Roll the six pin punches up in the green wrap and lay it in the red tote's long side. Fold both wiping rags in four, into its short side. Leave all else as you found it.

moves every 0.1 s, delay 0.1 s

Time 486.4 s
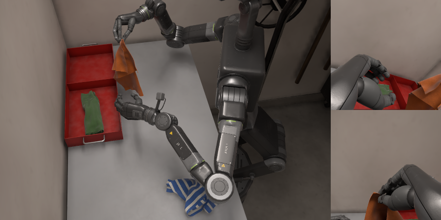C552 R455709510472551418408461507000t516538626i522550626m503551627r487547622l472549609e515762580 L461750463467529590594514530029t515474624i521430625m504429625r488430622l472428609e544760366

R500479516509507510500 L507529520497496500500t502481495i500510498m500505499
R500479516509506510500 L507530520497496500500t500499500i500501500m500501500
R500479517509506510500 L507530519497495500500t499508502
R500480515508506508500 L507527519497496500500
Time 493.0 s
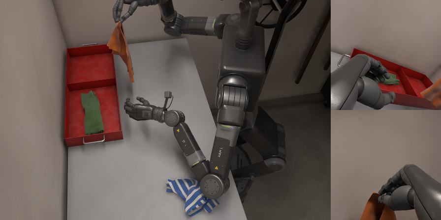C552 R454697520451557434419442510000t516538626i522550626m503551627r487547622l472549609e513752585 L465769474459534584591516538029t515475625i521431625m504431625r488430622l472428609e547783380

Le490485488
Le484475483
Le482470482
Le482469484
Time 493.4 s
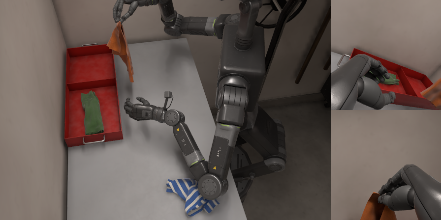C552 R454697520451557434419442510000t516538626i522550626m503551627r487547622l472549609e513752585 L465769474458534584591516538029t515475625i521431625m504431625r488430622l472428609e541775375

Le482470486
Le483472488
Le484473491
Le485474493
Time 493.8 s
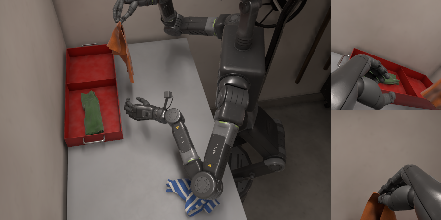C552 R453697520451557434419442510000t516538626i522550626m503551627r487547622l472549609e513752585 L465769474458534584591516538029t515475625i521431625m504431625r488430622l472428609e534764371

Le486476494
Le486477496
Le488479497
Le489481498
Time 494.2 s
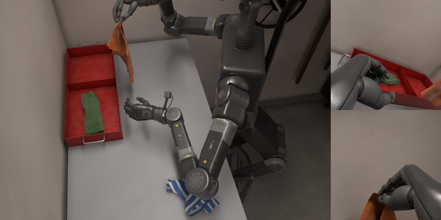C552 R453697520451557434419442510000t516538626i522550626m503551627r487547622l472549609e513752585 L465769474458534584591516538029t515475625i521431625m504431625r488430622l472428609e529754369

R501499501
hold
hold
hold
